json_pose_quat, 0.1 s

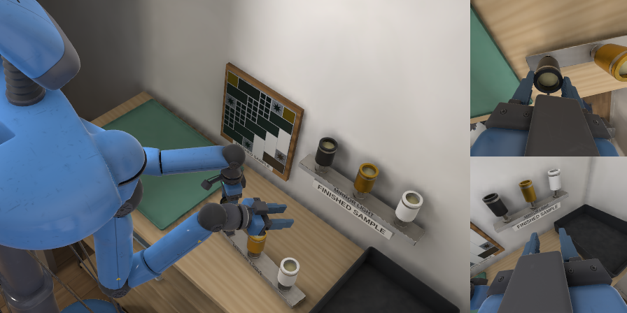R 465 -426 360, 83 -45 -31, -48 -88 0, 42. L 524 -179 144, 1 0 -100, -51 -86 0, 57. Base. Camera -364 -881 1573, 54 42 -73, 68 -73 8
{"right": {"position": [0.465, -0.426, 0.360], "rotation": [0.144, 0.786, -0.201, 0.567], "gripper": 0.042}, "left": {"position": [0.524, -0.179, 0.144], "rotation": [0.000, -0.965, 0.263, -0.006], "gripper": 0.057}, "base": [0.000, 0.000, 0.000]}

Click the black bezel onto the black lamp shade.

{"right": {"position": [0.467, -0.427, 0.359]}, "left": {"position": [0.523, -0.179, 0.143], "rotation": [0.000, -0.965, 0.263, -0.002], "gripper": 0.072}}
